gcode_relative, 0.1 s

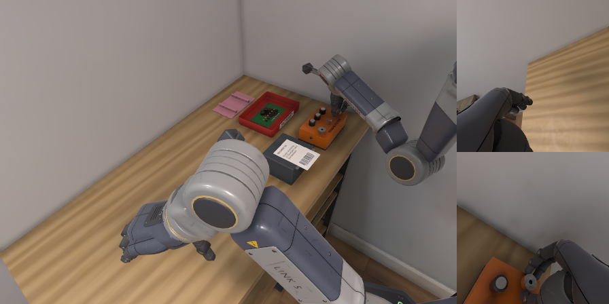R 283 -519 73, 0 0 -100, -49 -87 0, 22, tips 16 29 124, 24 66 125, 6 65 125, -10 42 56, -22 42 51. L 554 154 276, 0 0 -100, -100 0 0, 96, tips 15 12 123, 21 -106 124, 4 -106 125, -13 -107 122, -28 -104 102. Base. Camera 377 324 697, 25 -66 -71, -96 -27 -9

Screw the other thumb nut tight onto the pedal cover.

T1 G91 G1 X0.0 Y0.0 Z0.0 A0.1 B0.3 C11.9 S24.2
T2 G91 G1 X-0.3 Y0.1 Z0.2
